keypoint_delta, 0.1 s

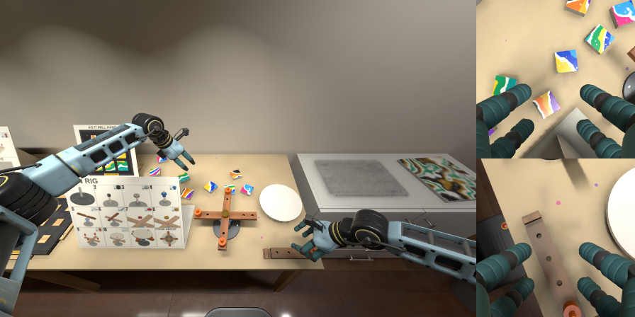R 211 568 203, -44 87 20, 40 0 92, 42, tips 19 -29 131, 19 29 131, -19 29 131, -19 -29 131. L -220 464 475, 24 94 24, 70 0 -71, 42, tips 19 29 131, 19 -29 131, -19 -28 131, -19 28 131. Base. Head 0 43. Camera 697, 0 68 73, 100 0 0

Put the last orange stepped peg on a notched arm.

R552531499502500507501500498t500500500i500500500m500500500r500500500 L500500500t500500500i500500500m500500500r500500500 B500500500
